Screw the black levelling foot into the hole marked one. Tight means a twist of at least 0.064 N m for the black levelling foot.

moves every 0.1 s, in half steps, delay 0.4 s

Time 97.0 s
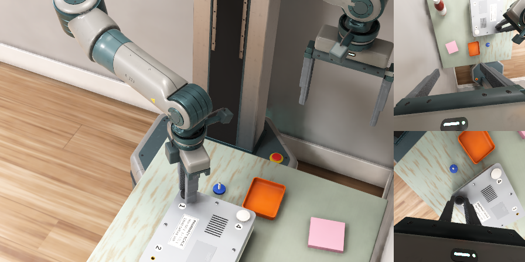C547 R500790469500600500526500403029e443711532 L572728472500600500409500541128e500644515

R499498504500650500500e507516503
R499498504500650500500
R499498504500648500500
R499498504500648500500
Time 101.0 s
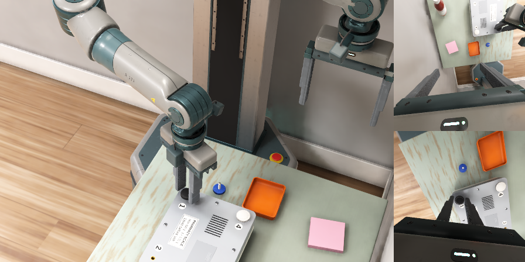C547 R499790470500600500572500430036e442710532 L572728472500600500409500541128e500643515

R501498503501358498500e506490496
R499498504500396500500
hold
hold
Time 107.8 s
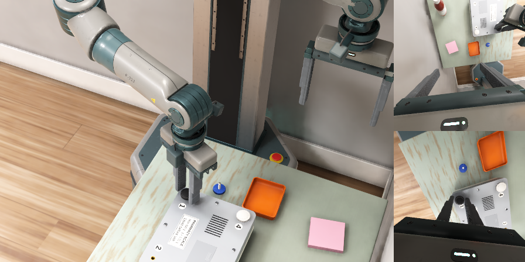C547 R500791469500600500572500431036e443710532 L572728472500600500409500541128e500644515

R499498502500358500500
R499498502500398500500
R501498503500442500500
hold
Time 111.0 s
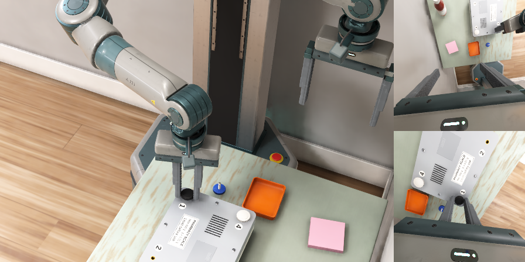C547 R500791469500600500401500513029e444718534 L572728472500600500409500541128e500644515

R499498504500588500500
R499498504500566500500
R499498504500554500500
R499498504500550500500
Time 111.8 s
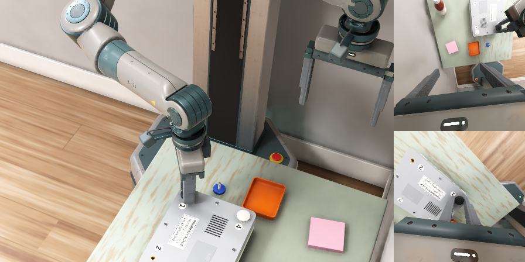C547 R500791469500600500487500599029e445724535 L572728472500600500409500541128e500644515

R499498502500462500510
R499498502500398500507e495476492
R499498502500366500500
R499496504500356500500
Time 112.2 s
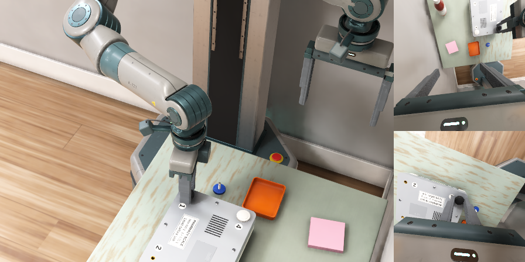C547 R500791469500600500523500597029e447726536 L572728472500600500409500541128e500644515

R499496504500352500500
R499498504500352500500e493472491
R501496503500352500500
R499496502500352500500
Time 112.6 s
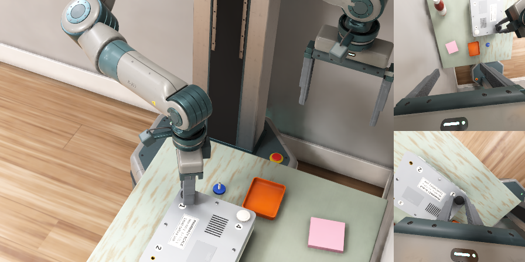C547 R500791469500600500478500598036e446724536 L572728472500600500409500541128e500644515

R499498502502352501500
R499498504502350501500
R500498504502350501500e500478494
R501498503501350498500
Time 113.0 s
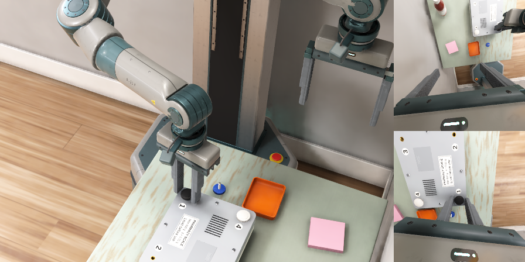C547 R499791470500600500414500550036e444720534 L572728472500600500409500541128e500644515

R499496502501352498500
R499498504500352500500
R499496504500352500500e500480494
R499496502500352500500
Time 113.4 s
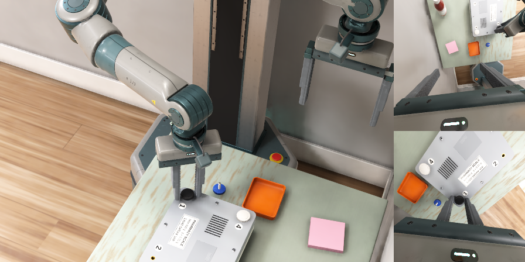C547 R500791470499600500402499480036e444717533 L572728472500600500409500540128e500644515

R499496502500352500500
R499498502500352500500
R499498504500350500500e501484496
R499498504500350500500
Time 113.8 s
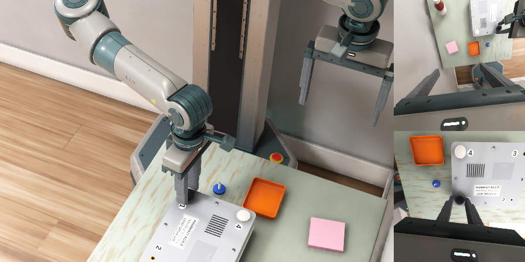C547 R500791470500600500448500414036e443714532 L572728472500600500409500541128e500644515

R499498504500350500500
R501498503501352498500
R499498502501352498500e504488495
R499498502500352500500
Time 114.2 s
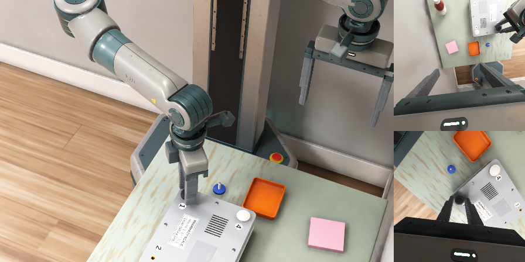C547 R500791470499600500538500407036e443711532 L572728472500600500409500541128e500644515

R499496502500352500500
R499496502500352500500
R499498504500358500500
R499498504501396498500
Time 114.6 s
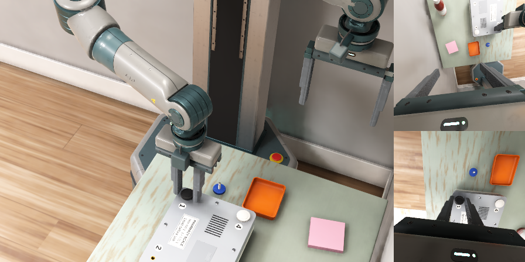C547 R500791470500600500594500465036e443709531 L572728472500600500409500541128e500644515

hold
hold
hold
hold
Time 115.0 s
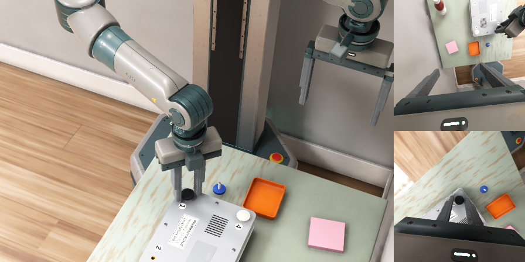C547 R500791469499600500590501543036e443707531 L572728472500600500409500541128e500644515

hold
R499498504500546500490e505498498
R499498504499592502500
R499498502499628502500
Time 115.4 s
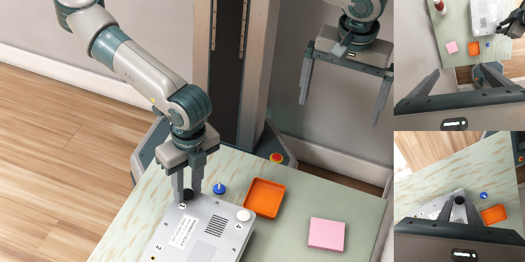C547 R500791469500600500582500558036e442707531 L572728472500600500409500541128e500644515

R499498502499642502500
R499498502498646499496e502508501
R499498502498648499500
R499498502499648502500
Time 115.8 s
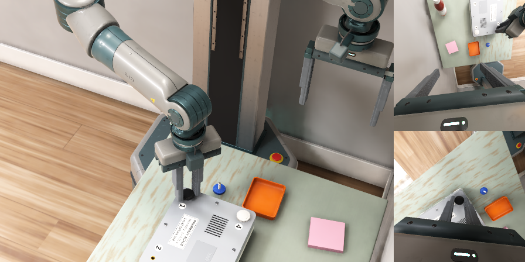C547 R500791470500600500595500532029e443707531 L572728472500600500409500541128e500644515

R499498502500650500500
R499498502500650500500
R499498504500650500500e503514503
R499498504499648502500
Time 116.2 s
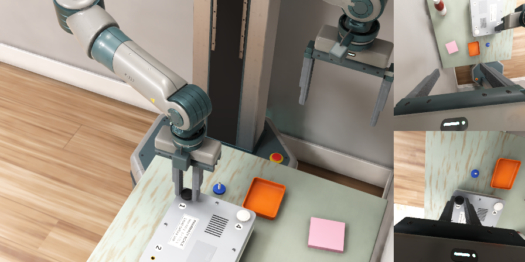C547 R500791470500600500593500463029e442708531 L572728472500600500409500541128e500644515

R499498504499648502500
R499498504500648500500
R499498504500650500500e506514502
R499498504500650500500
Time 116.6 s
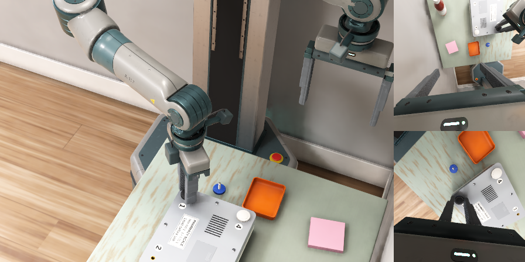C547 R500791470500600500526500403029e443711532 L572728472500600500409500541128e500644515

R499498504500648500500
R499498504500648500500
R499498504500648500500e507518505
R499498504500650500500
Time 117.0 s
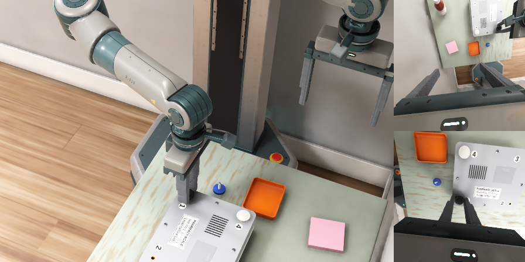C547 R500791469500600500446500416029e443713532 L572728472500600500409500540128e500644515

R499498504500644500500
R499498504500618500500
R499498504500588500500
R499498504500566500500
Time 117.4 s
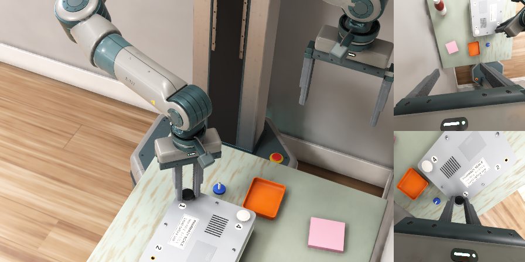C547 R500791469500600500404500472029e443716533 L572728472500600500409500541128e500644515

R499498504500554500500
R499498504500550500500e507502498
R499498504500554500500
R499498504499580502500
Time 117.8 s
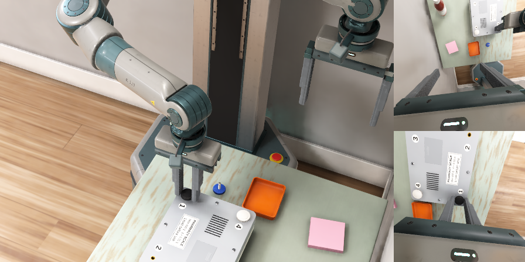C547 R500791469500600500410500544029e444719534 L572728472500600500409500541128e500644515

R499498504499610502500
R499498504500632500500e514520503
R499498504500644500500
R499498504500648500500
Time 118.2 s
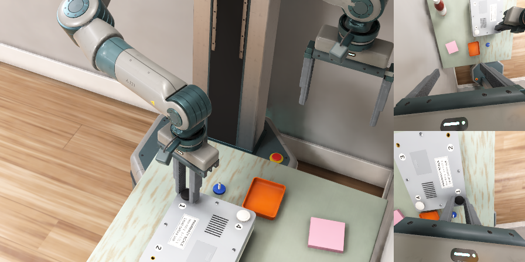C547 R500791469500600500428500569029e444720534 L572728472500600500409500541128e500644515

R499498504500634500500
R499498504500556500500e506506502
R499498502500468500510
R499498502500398500507
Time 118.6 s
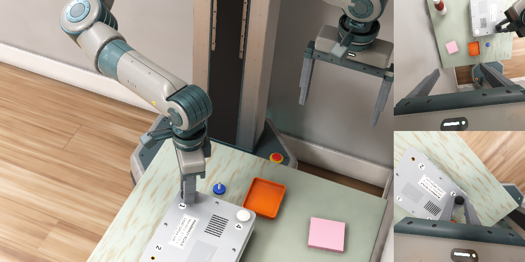C547 R500791469500600500491500600029e445723535 L572728472500600500409500541128e500644515

R499498502500366500500
R499496502500356500500e490472492
R499496504501354498500
R499498504501352498500
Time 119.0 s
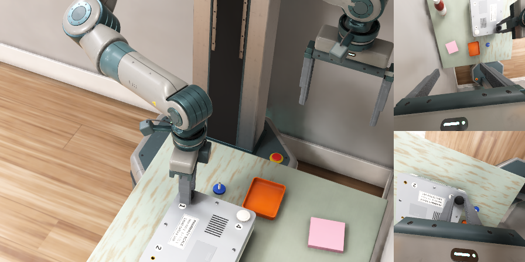C547 R500791470499600500516500599037e446725536 L572728472500600500409500541128e500644515

R499498504500352500500
R500498504500350500500e500474489
R501496503500350500500
R499496502500352500500
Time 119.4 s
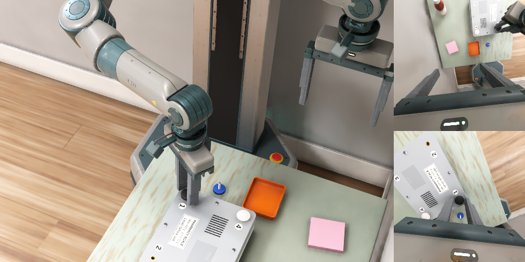C547 R499791469500600500441500581036e445722535 L572728472500600500409500541128e500644515

R499498502500352500500
R499498504500352500500
R499496504500352500500e501478492
R499498504500352500500
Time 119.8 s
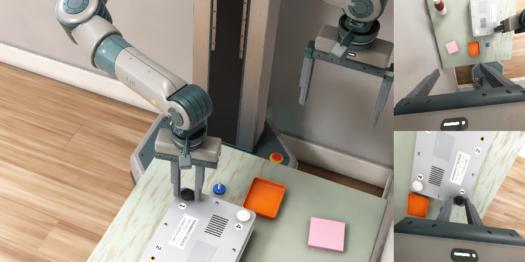C547 R500791470500600500401500511036e443718534 L572728472500600500409500540128e500644515

R499496502500352500500
R499498502500350500500
R499498502500350500500
R499498504500350500500e502482494
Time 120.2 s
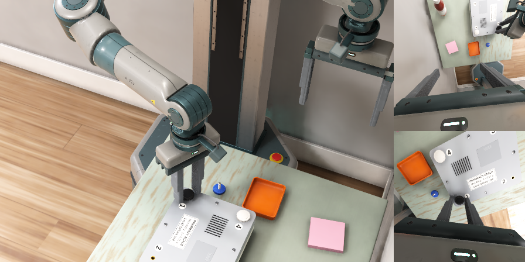C547 R500791470500600500424500435036e443715533 L572728472500600500409500541128e500644515

R499498504500352500500
R499496502500352500500
R501498503500352500500
R499498502500352500500
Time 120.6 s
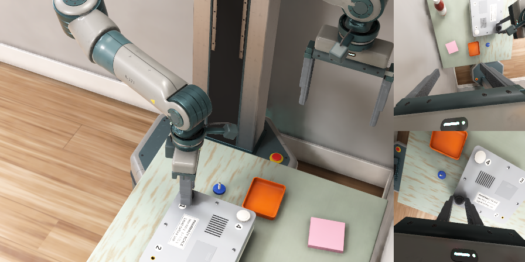C547 R500791469500600500487500401036e443712532 L572728472500600500409500541128e500644515

R499498504500352500500e503488497
R499496504500350500500
R499496502500350500500
R499498502500350500500
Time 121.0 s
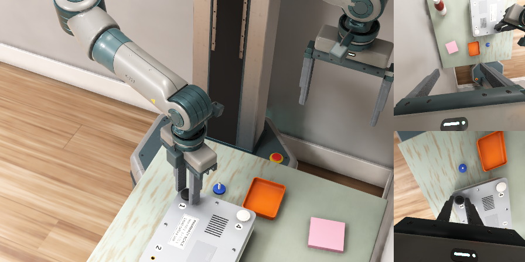C547 R500791469500600500572500430036e443710531 L572728472500600500409500541128e500644515

R499498502500360500500e503492497
R499498504501398498500
R499496504501442498500
hold
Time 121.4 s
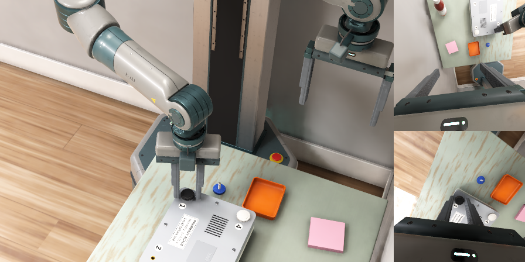C547 R500791470499600500600501506036e443708531 L572728472500600500409500541128e500643515

hold
R499498502
hold
hold
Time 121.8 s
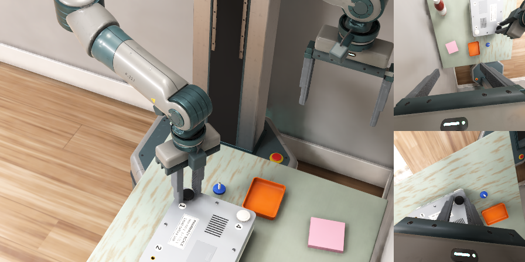C547 R500791470500600500583500556036e443707531 L572728472500600500409500541128e500644515

R501498503500546500490
R499498504500592500500
R499498504499628502500e503508503
R499498504499642502500
R499498504500646500500
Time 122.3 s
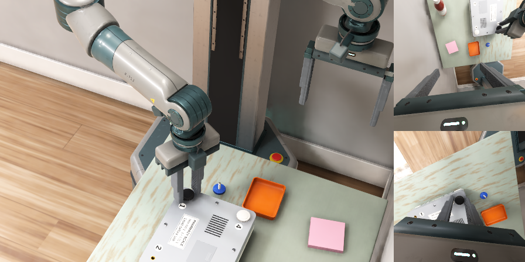C547 R499791469500600500582500558036e443707531 L572728472500600500409500541128e500644515

R499498504500648500496e504510501
R499498504500650500500
R499498504499650502500
R499498504499650502500
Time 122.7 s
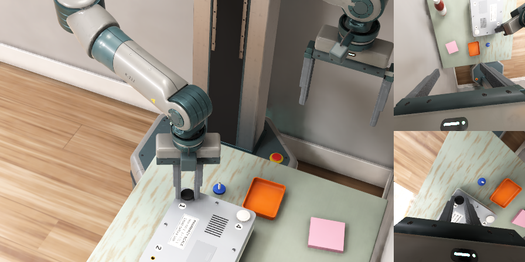C547 R500791469500600500600500493029e443708531 L572728472500600500409500541128e500644515

R499498504500648500500e506512500
R499498504500648500500
R499498502500648500500
R499498502500650500500
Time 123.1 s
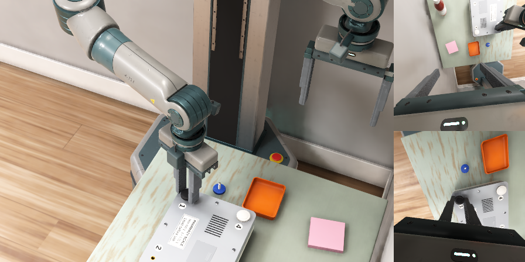C547 R500791469500600500562500422029e442709531 L572728472500600500409500541128e500644515

R499498502500650500500
R499498502500650500500e504516506
R499498502500648500500
R499498502500648500500
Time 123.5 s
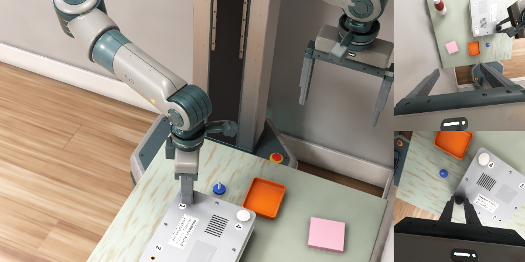C547 R500791469500600500485500401029e442712532 L572728472500600500409500541128e500644515

R499498502500648500500e507516505
R499498502500648500500
R499498502499648502500
R499498504499650502500
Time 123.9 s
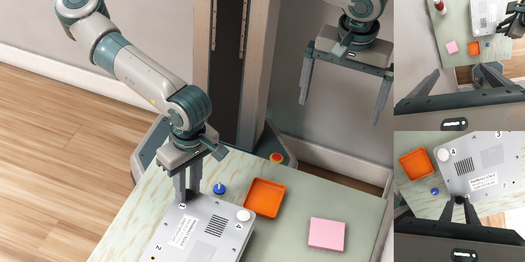C547 R500791470500600500417500444029e443714533 L572728472500600500409500541128e500644515

R499498504497650501500e507520505
R499498502497650501500
R499498502500648500500
R499498502500648500500
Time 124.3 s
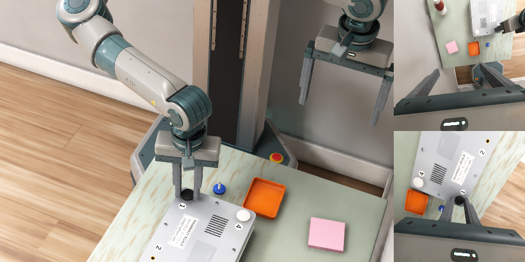C547 R500791470500600501403500523029e444717533 L572728472500600500409500541128e500644515

R499498504500648500500e512524507
R499498504500648500500
R499498504498634499500
R499498504500558500500
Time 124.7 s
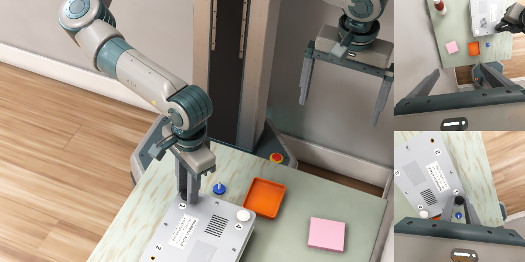C547 R500791469500600500452500587029e445721535 L572728472500600500409500541128e500644515

R499498504500468500510e500490496
R499498504500400500507
R499498502500366500500
R499498502500356500500e493472491
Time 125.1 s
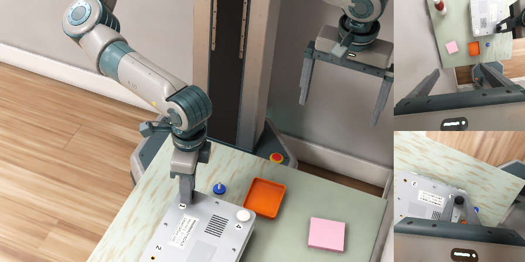C547 R500791469500600500527500596029e446725536 L572728472500600500409500540128e500644515

R499498502500352500500
R499496502500352500500
R499496504501352498500
R499498504501352498500e497476492
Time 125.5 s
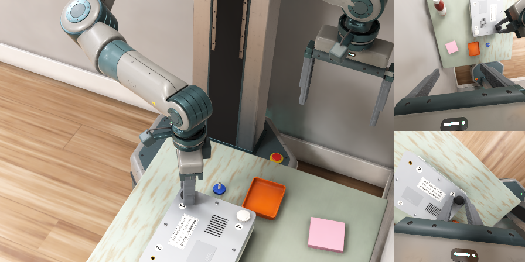C547 R500791469500600500478500598036e446724535 L572728472500600500409500541128e500644515

R499498504501352498500
R499498502500350500500
R499498502500350500500
R499496502500352500500e501476492
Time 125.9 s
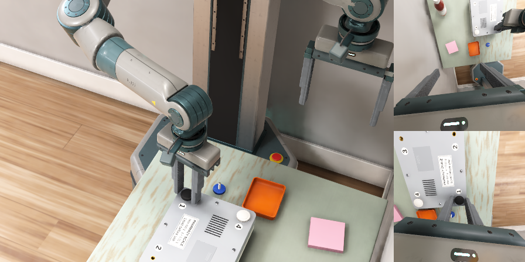C547 R500791470500600500414500550036e444720534 L572728472500600500409500541128e500644515

R499496502500352500500
R500498504500352500500
R499498504500352500500
R500498504500350500500
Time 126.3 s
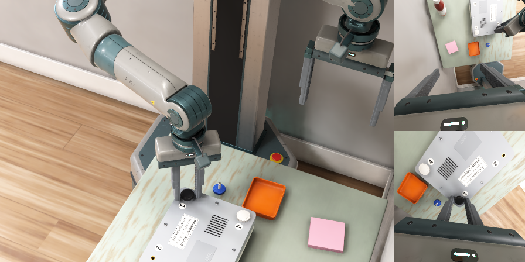C547 R500791469500600500405500470036e443716533 L572728472500600500409500541128e500644515

R499498502500350500500e504484495
R499498502500350500500
R499496502500352500500
R499496504500352500500
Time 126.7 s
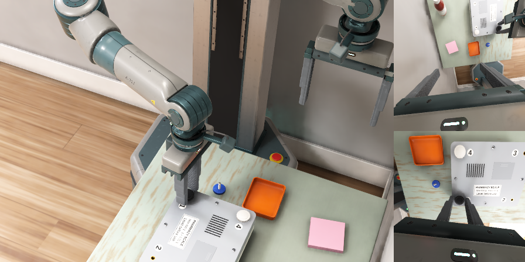C547 R500791470500600500457500410036e443713532 L572728472500600500409500540128e500644515

R499496504501352498500e501486496
R499498504500352500500
R499498502500352500500
R501498503500352500500
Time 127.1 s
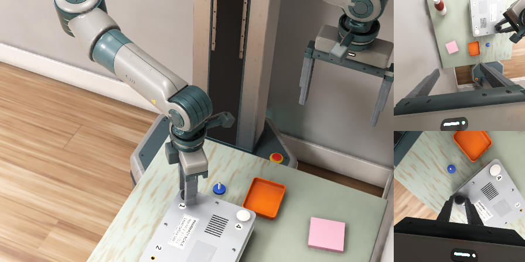C547 R500791469499600500538500407036e443711532 L572728472500600500409500541128e500644515

R499496502501350498500e503490497
R499498502501350498500
R497498503500358500500
R499498504500398500500
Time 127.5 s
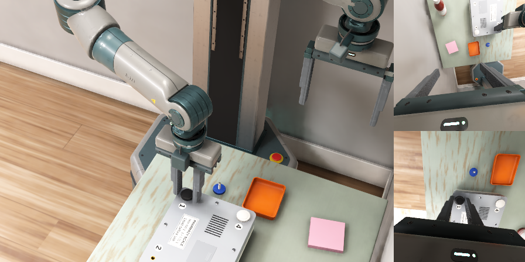C547 R500791470499600500594501465036e443709531 L572728472500600500409500541128e500644515

R499498504500442500500
hold
hold
hold
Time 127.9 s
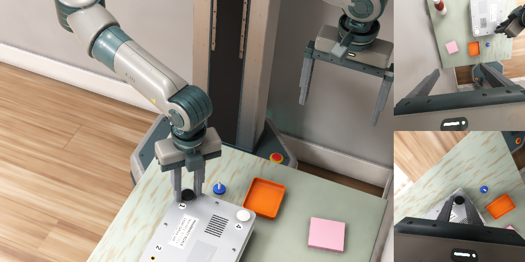C547 R500791469500600500590500543036e443707531 L572728472500600500409500541128e500644515

hold
R499498502500546500490
R499498502498592499500e499504502
R499498504498628499500
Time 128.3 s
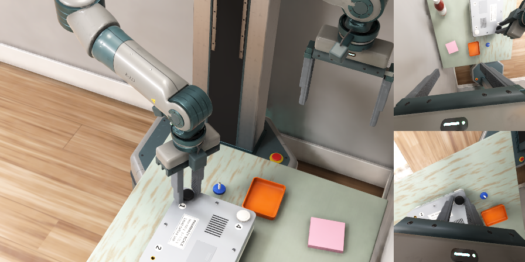C547 R499791470500600500582500558036e443707531 L572728472500600500409500541128e500644515

R499498504498642499500
R499498504500648500500e504510501
R499498502500648500496
R499498502500648500500
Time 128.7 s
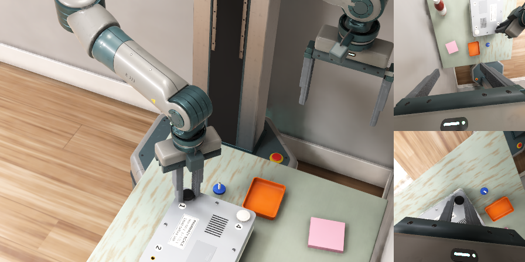C547 R500791469500600500595500533029e443707531 L572728472500600500409500541128e500644515

R499498502500648500500
R499498502500650500500e506510502
R499498502500650500500
R499498504500650500500
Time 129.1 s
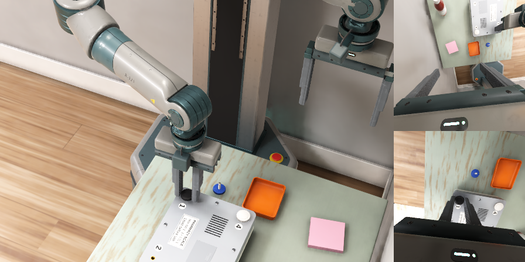C547 R500791469500600500589500454029e442709531 L572728472500600500409500541128e500644515

R499498504499648502500
R499498504500648500500e506514502
R499498504500648500500
R499498504500650500500
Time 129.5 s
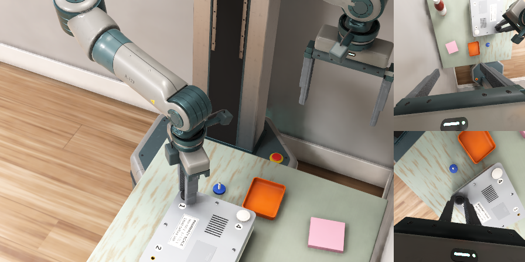C547 R500791469500600500526500403029e443710532 L572728472500600500409500541128e500644515

R499498504500650500500
R499498504500650500500e507518503
R499498504500648500500
R499498504500648500500
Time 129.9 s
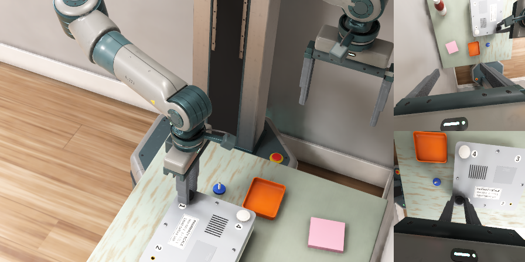C547 R500791469500600500447500415029e443713532 L572728472500600500409500541128e500644515

R499498504500648500500e509520504
R499498504500648500500
R499498504500650500500
R499498504500650500500e509518504
